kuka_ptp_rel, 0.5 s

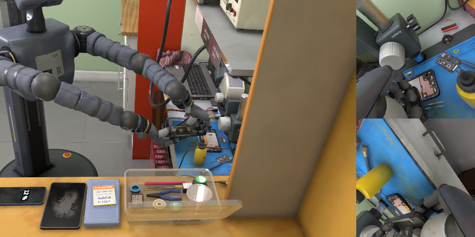R joints 101 0 -130 67 -17 -3 -51, 702 163 844, 53 84 15, 19 6 -98, 1, tips 15 37 124, 21 53 125, 4 53 126, -12 50 120, -27 49 109. L joints 87 9 -72 39 38 -93 80, 751 207 845, 0 0 -100, -56 -83 0, 1, tips 17 -35 106, 18 -59 108, 6 -43 74, -10 -40 66, -21 -39 59. Torso joints 515. Camera 1371 -853 1711, -47 69 -55, 78 61 10

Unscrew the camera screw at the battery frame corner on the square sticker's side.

R: GRIP(0.0)
L: PTP_REL {A1 -0.33, A2 0.32, A3 0.01, A4 0.72, A5 -0.07, A6 -0.13, A7 0.35}
L: GRIP(0.5)
L: SET_thumb({thumb_x 0.0, thumb_y -5.5, thumb_z 0.7})
L: SET_index({index_x 1.2, index_y 8.3, index_z -0.5})
